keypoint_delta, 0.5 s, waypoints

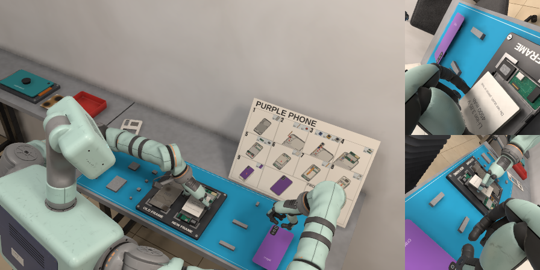R 261 934 693, 0 100 0, -85 0 53, 1, tips 15 29 91, 15 50 92, 6 36 62. L 26 1018 831, 7 98 18, -87 -3 50, 40, tips 13 -3 99, 13 -74 98, 5 -37 53. Base. Camera 1053, 3 66 75, 100 -4 0

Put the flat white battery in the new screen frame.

R500500500504500498496500502t499500500i500500500m500500500 L500501500511501494485501510t501489500i501509499m500500500 B500500500
